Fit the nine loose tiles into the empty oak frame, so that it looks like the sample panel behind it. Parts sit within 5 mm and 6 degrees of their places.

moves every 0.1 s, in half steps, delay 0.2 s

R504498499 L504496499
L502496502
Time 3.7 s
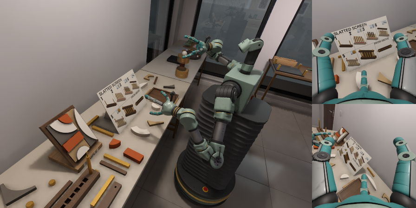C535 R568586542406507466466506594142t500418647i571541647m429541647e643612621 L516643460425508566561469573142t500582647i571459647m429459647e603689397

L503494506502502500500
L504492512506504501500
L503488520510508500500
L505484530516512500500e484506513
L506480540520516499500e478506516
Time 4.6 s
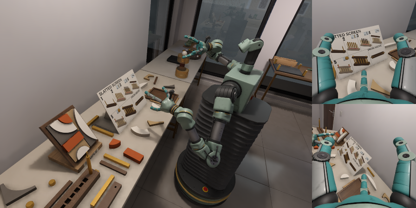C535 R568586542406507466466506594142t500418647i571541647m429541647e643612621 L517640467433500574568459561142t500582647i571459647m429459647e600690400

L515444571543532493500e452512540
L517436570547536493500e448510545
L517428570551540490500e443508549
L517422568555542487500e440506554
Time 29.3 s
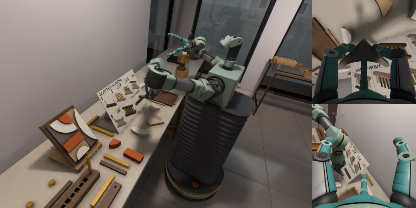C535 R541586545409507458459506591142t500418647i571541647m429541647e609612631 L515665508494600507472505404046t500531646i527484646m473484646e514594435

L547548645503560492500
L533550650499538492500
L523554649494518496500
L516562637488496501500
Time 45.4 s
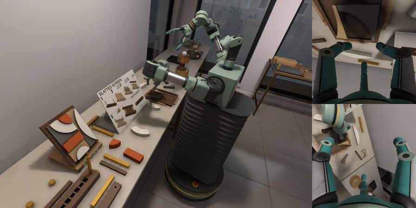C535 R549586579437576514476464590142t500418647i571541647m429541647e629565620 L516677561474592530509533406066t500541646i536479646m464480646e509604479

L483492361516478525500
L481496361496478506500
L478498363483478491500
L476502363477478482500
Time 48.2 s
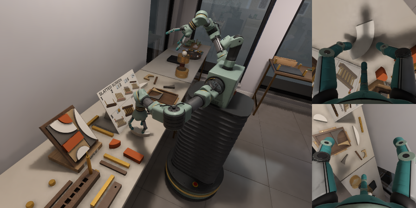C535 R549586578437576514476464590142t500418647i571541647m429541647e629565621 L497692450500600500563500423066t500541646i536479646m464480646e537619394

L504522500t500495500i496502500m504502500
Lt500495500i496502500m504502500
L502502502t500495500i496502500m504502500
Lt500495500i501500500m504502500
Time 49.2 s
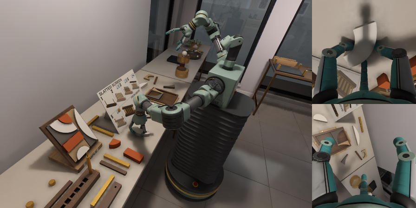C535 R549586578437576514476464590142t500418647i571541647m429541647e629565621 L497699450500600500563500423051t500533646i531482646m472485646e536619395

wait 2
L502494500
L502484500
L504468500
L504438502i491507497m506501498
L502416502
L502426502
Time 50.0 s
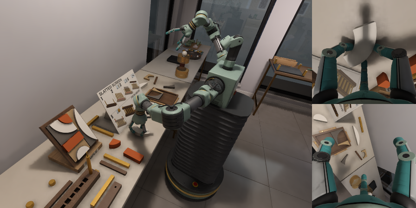C535 R549586578437577514476464590142t500418647i571541647m429541647e629565621 L497698450500600500563500423051t500533646i532482647m472485646e536619394

hold
Li491506497m506500499
hold
hold
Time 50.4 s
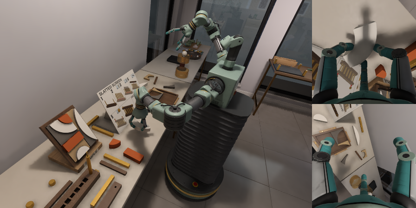C535 R549586578437576514476464590142t500418647i571541647m429541647e629565621 L497687450500600500563500423051t500533646i532482647m472485645e538619393

hold
L512490529500494500500
L523484560500490500500
L535484596500484500500
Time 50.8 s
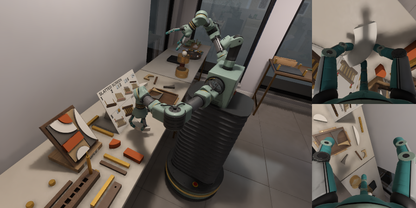C535 R549586578437577514476464590142t500418647i571541647m429541647e629565621 L497687450500600500563500423051t500533646i532482647m473484646e538619393

L541488615500480500500
L546492625502478500500
L546494629502478500500
L546496629502478500500
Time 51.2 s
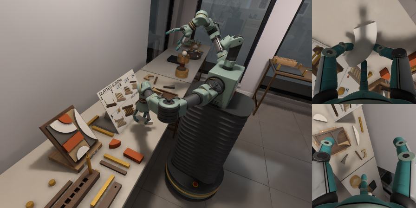C535 R549586578437576514476464590142t500418647i571541647m429541647e629565621 L502685466500600500570500429051t500533646i532482647m473484646e531615400

L546496629502478500500
L548496629502478498500
L548496629502478498500
L546496629502478500500
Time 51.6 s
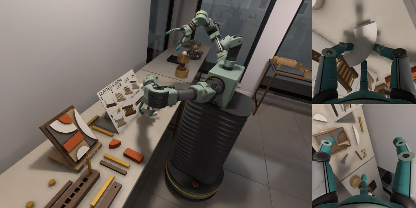C535 R549586578437577514476464590142t500418647i571541647m429541647e629565620 L509685487500600500579500438051t500532646i532482647m473484646e519609417

L546496629502478500500
L544496629502478500500
L544496629502478500500
L540496629502478500500
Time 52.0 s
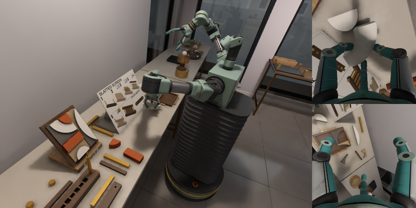C535 R549586578437577514476464590142t500418647i571541647m429541647e629565620 L516685509501600501586500449051t500532646i532482647m473484646e510604439

L536496630502478500500
L528496632502478500500
L522496633502478498500
L512496633502478500500
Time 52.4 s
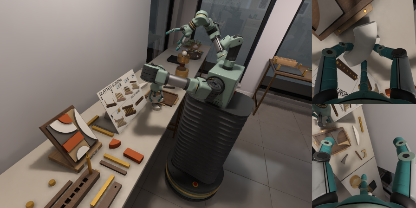C535 R549586578437576514476464590142t500418647i571541647m429541647e629565620 L522685531501600501592500461051t500532646i532482647m473484646e508601463

L504498632502478500500i490505497m505500499
L498504629502478500500
L493512617502480500500
L493524589502484500500
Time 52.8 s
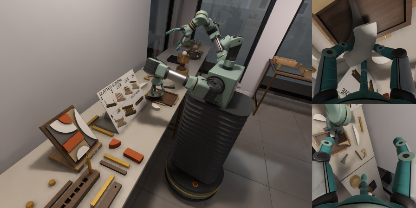C535 R549586579437576514476464590142t500418647i571541647m429541647e629564620 L524685553501600501596499473051t500532646i532482647m473484646e511600485

L494532557502488500500
L498526526
hold
hold
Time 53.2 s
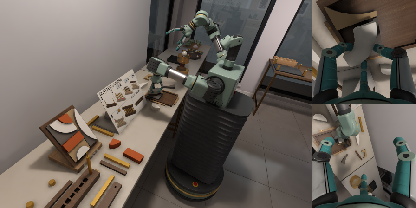C535 R549586579437576514476464590142t500418647i571541647m429541647e629564620 L523689568502600501598499482051t500532646i532481647m472484646e515605500

hold
hold
hold
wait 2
L500496496
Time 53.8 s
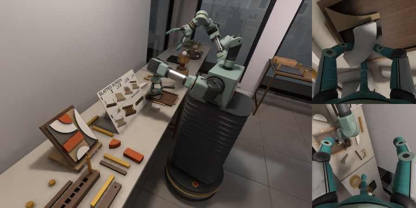C535 R549586579437576514476464590142t500418647i571541647m429541647e629564620 L523691569502600502598499482051t500532646i532481647m472484646e516607502

L500496494
hold
hold
hold
hold
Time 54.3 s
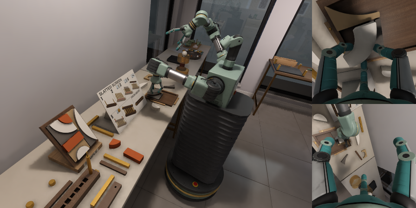C535 R549586579437576514476464590142t500418647i571541647m429541647e629564620 L523691568502600502598499482051t500532646i532481647m472484646e515607501

L504502498500500502500
L506508498498500504500
L506514498
L506516498
L504512496
L506508496
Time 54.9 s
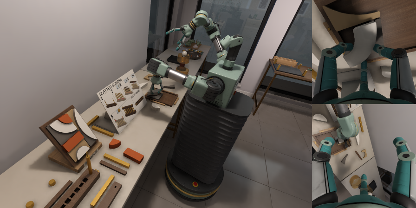C535 R549586579437576514476464590142t500418647i571541647m429541647e629564620 L523692568500600501598500483051t500532646i532481647m472484646e516607502

L506510496
L504512496
L502514496
L498510498
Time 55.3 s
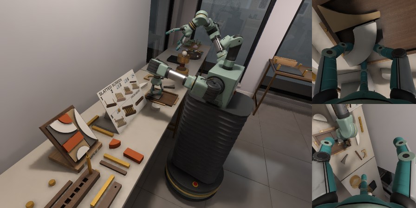C535 R549586579437576514476464590142t500418647i571541647m429541647e629564620 L523695568500600501598500482051t500532646i532481647m472484646e516608502

L498506498
hold
hold
hold
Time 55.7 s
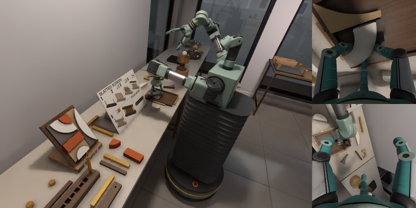C535 R549586579437576514476464590142t500418647i571541647m429541647e629564620 L523697568500600501598500483051t500532646i532481646m472484646e516610503

Lt500497499i493505498m504499500
L500498498t500499500i498502500m501500500
Lt500501500i501500500m499500500
L500492496502502500500t500502500i501499500m498499500
L499466492502510502500t500504500i502498499m497498500
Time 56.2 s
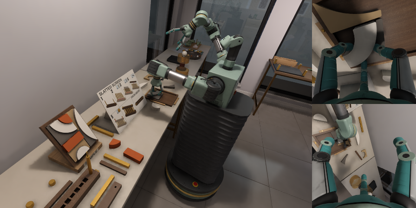C535 R549586579437576514476464590142t500418647i571541647m429541647e629565620 L523697568500600501598500483051t500532646i532481647m472484646e516610503

L497434482504522506500t500499500i497501499m501500500
L486414453507542510500t500495499i493505498m506503499
L472412418509560513500t500492499i490506498m509505498
L457430385509574517500t500501501i499501501m499499501
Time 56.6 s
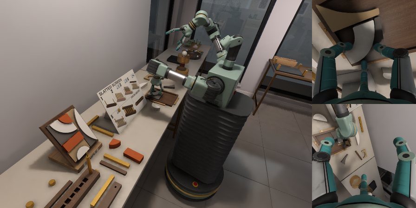C535 R549586579437576514476464590142t500418647i571541647m429541647e629565620 L523693567499600502597501478056t500535646i534480646m470483646e515607501

L448450368508578521500i501499501
L445470356504580526500
L443482354500580530500
L445488354494580533500
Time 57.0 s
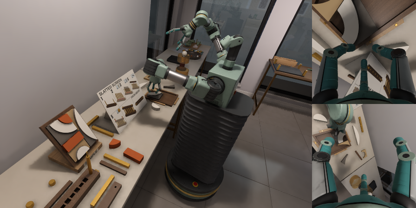C535 R549586579437576514476464590142t500418647i571541647m429541647e629565620 L516680551492599509582512443048t500532647i528484646m473485646e509601480

L445492356489578535500
L445492356483576535500
L445492356479576536500
L445494356472576530500
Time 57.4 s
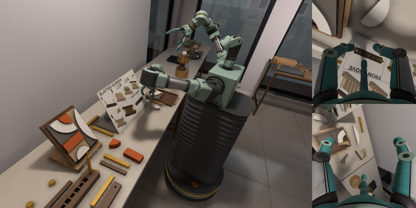C535 R549586578437576514476464590142t500418647i571541647m429541647e629565620 L506678527479597515545523413050t500533647i529483646m472484647e508604451

L445496356466576523500
L443496356461574517500
L443496358459574511500
L441498358458576503500
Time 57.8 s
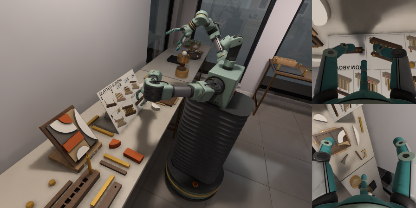C535 R549586578437576514476464590142t500418647i571541647m429541647e629565620 L496677503468594513499514401050t500533647i529483646m472484647e514609426

L441500358460576495500
L441502358463578487500
L441504356467578482500
L441504356470580478500
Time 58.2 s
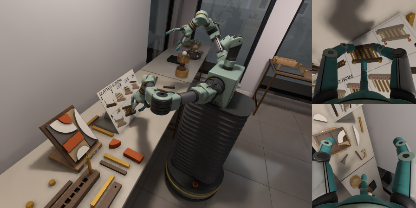C535 R549586578437576514476464590142t500418647i571541647m429541647e629565620 L486678479469595505458491410050t500533647i529483646m472484647e524613409

L441504356474582478500
L441504358480582477500
L441510358486582479500
L444520364492580479500
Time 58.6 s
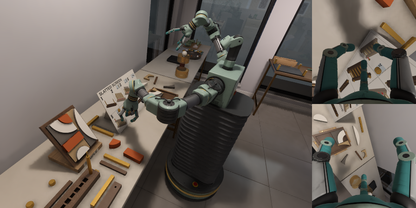C535 R549586578437576514476464590142t500418647i571541647m429541647e629565621 L476679454482598499421485440050t500533647i529483646m472484647e531616400

L450532373495576480500e487502515
L461544403499564484500e480502524
L475550434499552488500
L487536467500532494500
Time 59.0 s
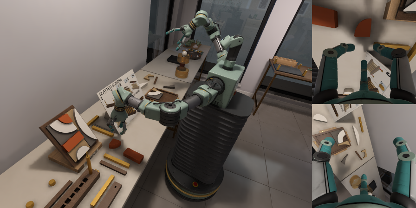C535 R549586578437576514476464590142t500418647i571541647m429541647e629565621 L466682431495600499402495482050t500534647i529483646m472484647e532618399

L497518486
hold
hold
hold
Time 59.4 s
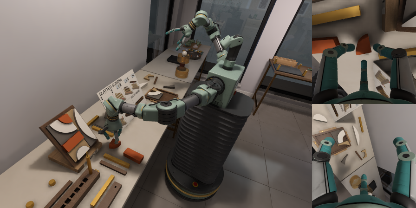C535 R549586578437577514476464590142t500418647i571541647m429541647e629565621 L463690423500600500400500504050t500534647i529483646m472484647e529618401

hold
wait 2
L504494504
hold
hold
